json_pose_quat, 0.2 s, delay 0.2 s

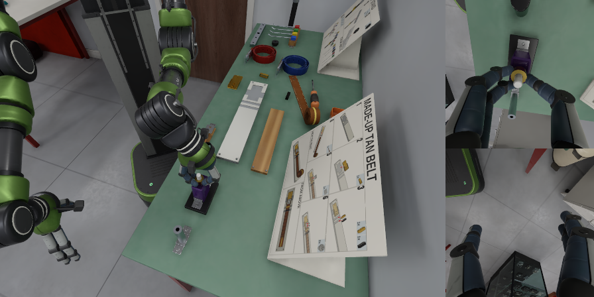R 636 -246 905, 0 0 -100, 100 0 0, 126, tips 0 -75 146, 12 74 147, -12 74 147. L 641 109 967, -2 -4 -100, 58 81 -5, 12, tips 0 16 143, 12 -18 147, -12 -8 145. Base. Camera 957 72 1507, -58 20 -79, 33 94 -1
{"right": {"position": [0.636, -0.246, 0.905], "rotation": [0.002, -0.707, -0.707, 0.001], "gripper": 0.126, "thumb": [0.000, -0.075, 0.146], "index": [0.012, 0.074, 0.147], "middle": [-0.012, 0.074, 0.147]}, "left": {"position": [0.641, 0.109, 0.967], "rotation": [0.006, -0.304, -0.952, 0.023], "gripper": 0.012, "thumb": [0.000, 0.016, 0.143], "index": [0.012, -0.018, 0.147], "middle": [-0.012, -0.008, 0.145]}, "base": [0.000, 0.000, 0.000]}

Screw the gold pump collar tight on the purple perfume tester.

{"right": {"position": [0.635, -0.246, 0.906]}, "left": {"position": [0.639, 0.112, 0.974], "rotation": [0.008, -0.374, -0.927, 0.022], "gripper": 0.021, "thumb": [0.000, 0.021, 0.144], "index": [0.012, -0.023, 0.147], "middle": [-0.012, -0.014, 0.146]}}
